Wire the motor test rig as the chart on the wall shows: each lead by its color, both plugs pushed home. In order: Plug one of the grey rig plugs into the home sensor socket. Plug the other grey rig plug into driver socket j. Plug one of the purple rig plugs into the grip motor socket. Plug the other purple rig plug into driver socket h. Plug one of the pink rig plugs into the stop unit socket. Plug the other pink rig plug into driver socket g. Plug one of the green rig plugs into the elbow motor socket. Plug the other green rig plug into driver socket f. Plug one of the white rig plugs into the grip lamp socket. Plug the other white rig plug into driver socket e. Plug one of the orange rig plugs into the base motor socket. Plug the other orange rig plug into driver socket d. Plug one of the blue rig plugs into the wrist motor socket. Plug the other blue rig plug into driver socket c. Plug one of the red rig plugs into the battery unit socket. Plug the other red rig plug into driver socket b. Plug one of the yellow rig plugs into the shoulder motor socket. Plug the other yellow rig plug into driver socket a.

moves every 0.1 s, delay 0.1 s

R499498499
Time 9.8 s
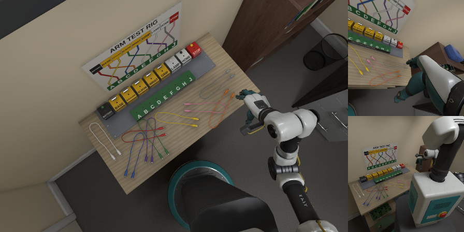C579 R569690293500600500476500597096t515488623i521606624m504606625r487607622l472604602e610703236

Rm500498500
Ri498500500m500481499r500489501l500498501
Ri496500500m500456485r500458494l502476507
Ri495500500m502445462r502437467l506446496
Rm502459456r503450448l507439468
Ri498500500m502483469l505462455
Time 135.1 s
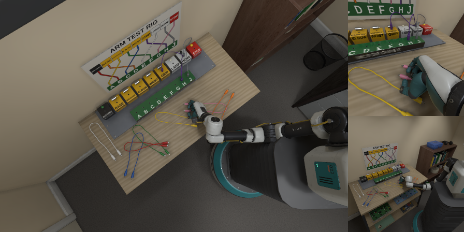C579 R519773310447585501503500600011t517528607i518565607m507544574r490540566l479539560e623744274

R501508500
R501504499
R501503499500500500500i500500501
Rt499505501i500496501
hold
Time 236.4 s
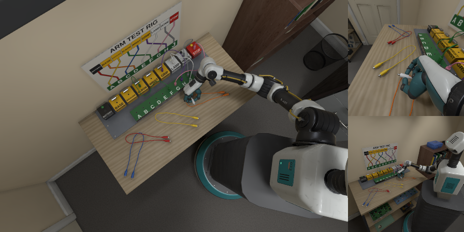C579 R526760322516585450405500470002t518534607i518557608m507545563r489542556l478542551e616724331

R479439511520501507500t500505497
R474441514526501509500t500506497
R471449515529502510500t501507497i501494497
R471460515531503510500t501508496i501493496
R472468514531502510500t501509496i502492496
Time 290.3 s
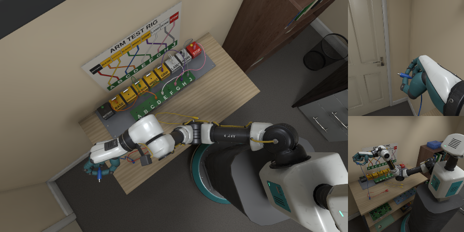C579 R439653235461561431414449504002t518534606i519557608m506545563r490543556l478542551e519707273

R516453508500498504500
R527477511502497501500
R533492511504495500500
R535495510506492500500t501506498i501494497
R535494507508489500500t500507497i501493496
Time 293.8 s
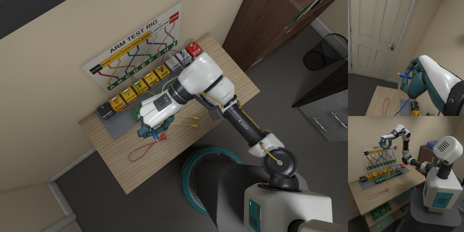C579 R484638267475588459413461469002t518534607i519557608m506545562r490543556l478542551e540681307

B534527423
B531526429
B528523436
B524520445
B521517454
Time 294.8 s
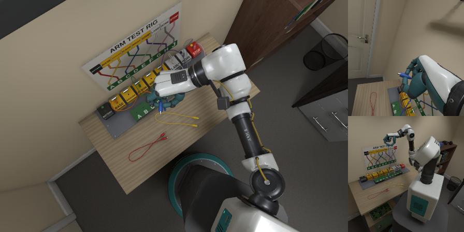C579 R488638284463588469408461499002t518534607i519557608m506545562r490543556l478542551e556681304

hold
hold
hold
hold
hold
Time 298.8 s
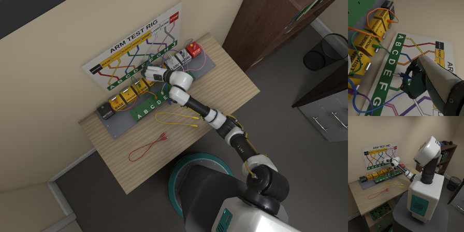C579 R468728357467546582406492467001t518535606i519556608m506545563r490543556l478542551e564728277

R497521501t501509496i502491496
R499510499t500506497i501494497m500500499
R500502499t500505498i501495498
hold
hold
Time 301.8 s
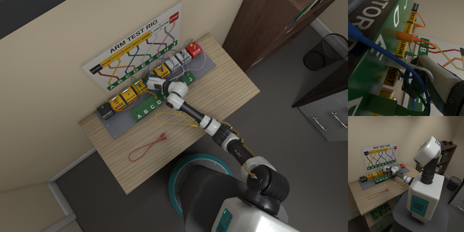C579 R466756357465544583407489466000t515535606i519557608m506545563r490543556l478542551e561732270

R502508498498500503500
R502510498498500502500
R501510498499500501500
R501510498499500501500
R500506498499500500500
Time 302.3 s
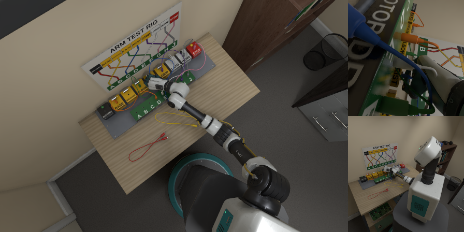C579 R466757357462544582407485466000t515536606i519557608m506545563r490543556l478542551e562732270

R500504498500500498500
R500502498
R500502498500500498500
hold
hold
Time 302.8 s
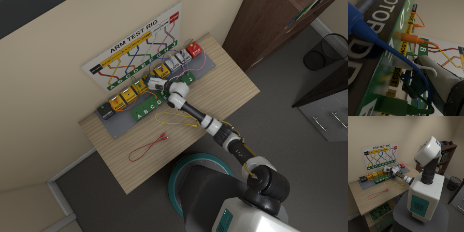C579 R466757357463544582407487465000t515536606i519557608m506545563r490543556l478542551e562732270

R500500498t504516491i503484490
R501498497t501506497i501494497
R503496492t500499500i500501500
R506493487t500496501i500503500
R509487480t500495501i500505500
R512480474t501493500i499509499m500499505r500498504l501498503
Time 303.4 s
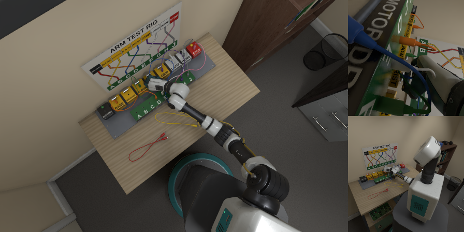C579 R468756354464545581407487465004t515533607i519559608m506545563r490543556l478542551e566734268

R520471463497499498500t502496499i499506499m500500506r500499504l500499503
R530465454492497496500m500500506r500498507l500499504
R540470448486494493500t502500500m500500506r500500504l500499502
R544483448480492491500t501500500m500499505r500500503l501498504
R545502450475490488500r500500502
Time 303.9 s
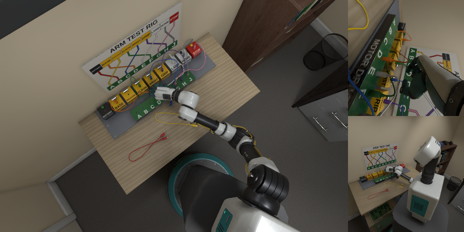C579 R482744333463558573408489462012t517528606i518566608m506544572r490541563l478540555e592731270

R540518457474490487500r500500502l501499503
R527528472478492489500m500500501r500500502
R513529487485495493500
R503522497492497496500r500499501l500500501
R499512500
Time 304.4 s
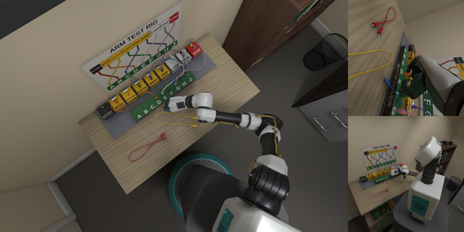C579 R496755317467584544412489454012t517528606i518566608m506544574r490541565l479539559e606719279

R499504500
hold
hold
R501503501494505501500
R501508502489511502500
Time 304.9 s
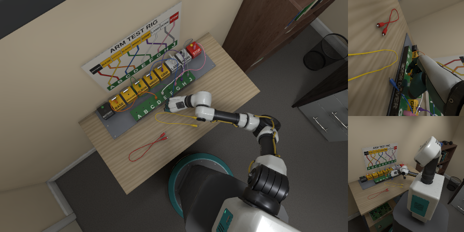C579 R496758317467585542412489454012t517528606i518566608m506544574r490540566l478538559e605720278

R502511503487513503500
R502511502486513503500
R502511502486513503500
R502511502486513503500
R503511503487513503500
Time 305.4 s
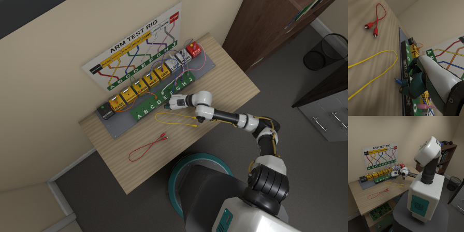C579 R497764318471592527405476480012t517528606i518566608m506544574r490540566l478538559e605722276

R502511504488513503500
R499512507492508502500
R496513511
R496511512
R497508509
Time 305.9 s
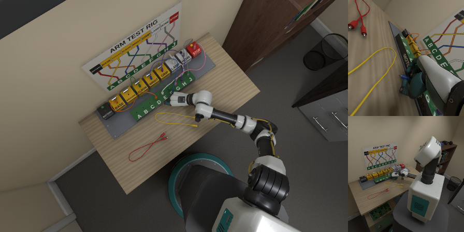C579 R497771322471594517404471497012t517528606i518566608m506544574r490540566l478538559e601725274

R498503504
hold
Rt500505500i500495500
hold
Ri500495500
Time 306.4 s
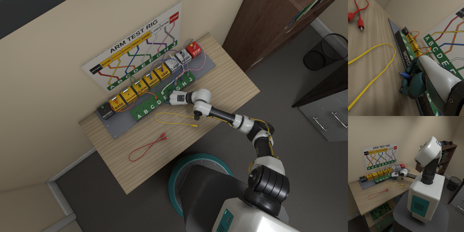C579 R497772323470594518405470497008t517530606i518563608m506543574r490540566l478538559e600726274

Ri501495500
Rt500501500i501495500
Rt500502500i501495500
Rt500499500i500499500
Rt500503498i500497498m500500499r500500499l501501499
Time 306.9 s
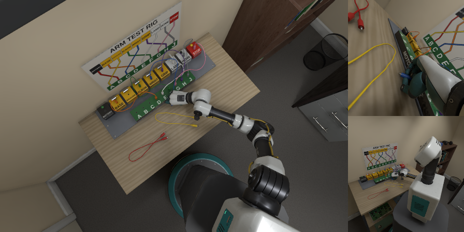C579 R496772323470594518405470497002t517533607i519558609m506543574r490540566l478538559e600726274

Rt501507496i501493495m500500497r500500497l501501498
Rt502510495i502490494l501500497
R500498501i502491495m500500497r500500497l501500497
R501495499t501510496i502490495m500500497r500500497
R502487497m501500497r500500497l500500498
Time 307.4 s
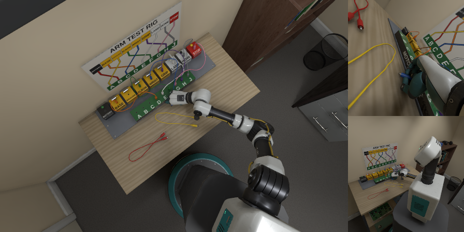C579 R496772324470594518405470497000t518535606i519557607m506543570r490540562l479539556e601725275

R504478495t500509496i501491495m501500497r500500497l500500498
R504474493t500505498i500494497m500500497l500500498
R504476493t500504498i500495497m500500497r500501497l500501498
R502483495m500500497l500501498
R501491497r500501498
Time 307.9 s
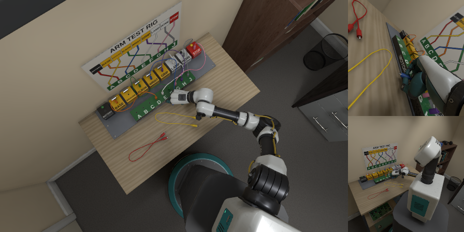C579 R498762322471594518404471497001t518534606i518557608m507543565r490540558l479540553e607718279

Rm500501498r500501498l500501499
hold
hold
R497483500r500502499l500501499
R493466501502500499500
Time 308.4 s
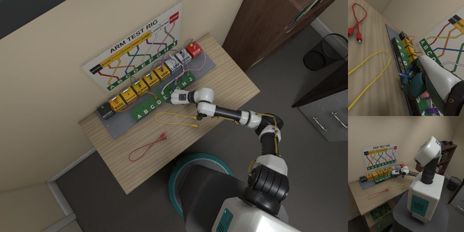C579 R498760321471594517404471497001t518534606i518557608m507544563r490542556l478541551e607716281

R485450503509499499500m500501500
R476444505516498498500
R468444508522497497500
R462451510527497497500
R460464509530497497500t500506497i501494497
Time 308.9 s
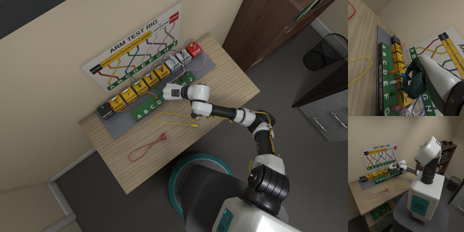C579 R486734326473586543404477486002t518534606i518557608m507545563r490543556l478542551e591723281

R460478506530497496500t501507497i502493496
R462495502531497496500t501508496i502492495
R465511496531496496500t501509496i502491495
R473533488528497496500t501510495i501490494
R481548481524497497500i501489494
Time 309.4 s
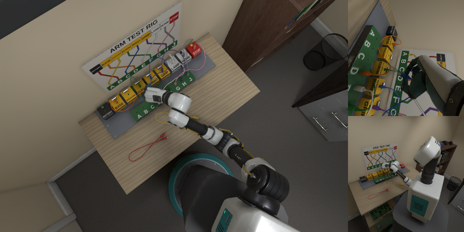C579 R467733328474556579404494473001t518535606i519557608m507545563r490543556l478542551e560739257

R491549480515498498500t501511495
R498538484507499500500
R501521490503500501500t501509496i502490495
R501512494t500506497i501493496
Rt500505498i501494497
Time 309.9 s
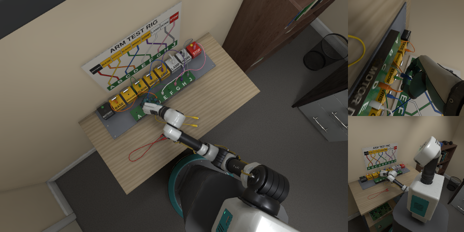C579 R465750322474544586404500471001t518535606i518556608m507545563r490543556l478542551e561744242

hold
hold
hold
hold
R500507499502499499500
R500516499504499499500
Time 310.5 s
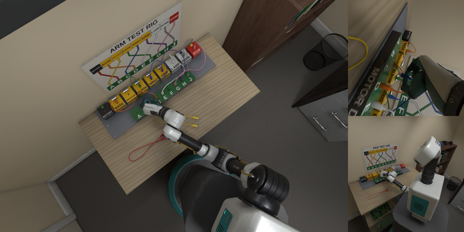C579 R465751322473544586405500470002t518534606i518556608m507545563r490543556l478542551e561744242

R500517499
R500511499
R500507499
R501506499
R501505499
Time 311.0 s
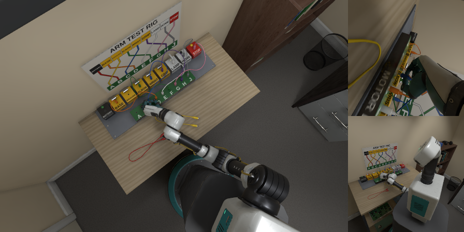C579 R465758322473542587405502470002t518534606i518556608m507545563r490543556l478542551e561744240

R501503499
R500502498
Rt501506497i502493496
Rt501507497i502492495
R501500499t502508496i502491494
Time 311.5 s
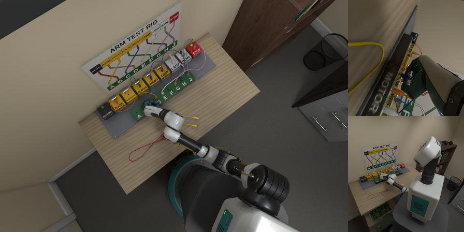C579 R465759322473542587405501470002t517534606i519556608m507545563r490543556l478542551e561744240

Rt501509496i501490494
Rt501511495i501489493
hold
Rt502511495
R501501498500500502500
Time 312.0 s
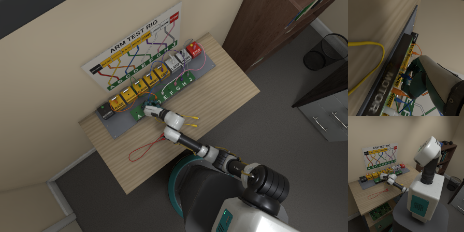C579 R465759322473542587405501470001t517535606i518556608m507545563r490543556l478542551e562744240

R502502496499500504500
R503504496498500504500
R502507497498500504500
R502509498
R502510498499500501500
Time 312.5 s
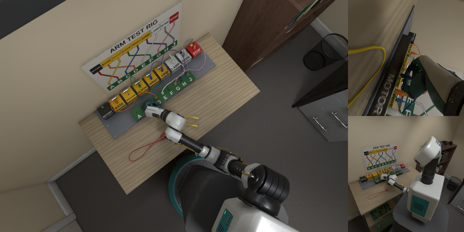C579 R465760321470541586405494470001t516535606i518556608m507545563r490543556l478542551e564745240

R501509499
R501508499499500500500
R501505499
R501502499500500499500
R501502498500500498500
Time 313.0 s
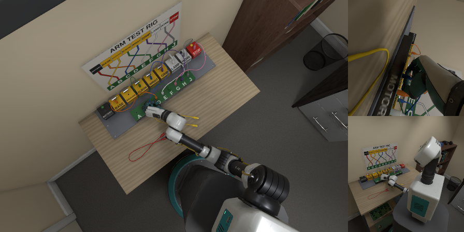C579 R465761321470541586405494470001t515535606i518557609m507545563r490543556l478542551e564745240

R500501498
hold
hold
R501500498t503506497i502493496
R501498497t500501499i500499499
R503496492t500498500i500502500
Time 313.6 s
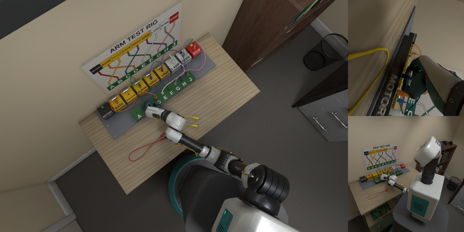C579 R465761321470541586405495470002t516535606i519557609m507545563r490543556l478542551e564745239

R505493487t499496501i499504500
R511484484t500492500i499509499m500499502r500499501l500499501
R516475484t501495500i499507499m500499505r500499502
R517467486m500500506r500498506l501498505
R514463489m500500506r500499504l501499504
